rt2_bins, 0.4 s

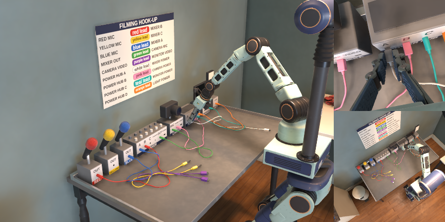R 667 -119 59, 49 0 -87, 0 -100 0, 16. Base. Camera -370 1453 899, 57 -73 -39, -79 -61 -3

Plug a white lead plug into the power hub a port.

0 135 128 128 128 128 128 255 128 128 128
